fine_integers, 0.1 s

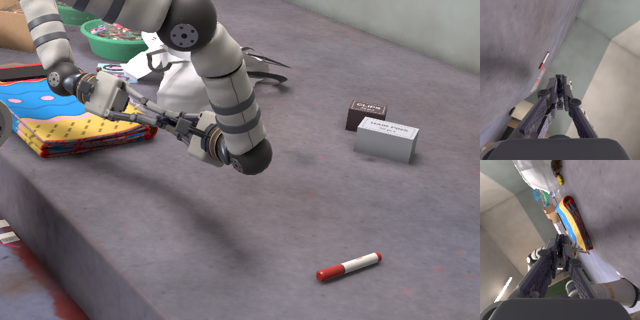R 525 -128 135, 2 99 -16, -46 -13 -88, 10. L 515 -72 131, 38 -92 -6, 46 13 88, 10. Camera -227 -1253 682, 57 71 -41, 80 -59 10
52473,-12805,13479,-16874,4283,3341,986,51493,-7244,13134,14729,7027,-772,975

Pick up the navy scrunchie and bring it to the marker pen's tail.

52374,-12788,13379,-16957,4314,3342,3202,51552,-7239,13208,14689,7021,-730,722
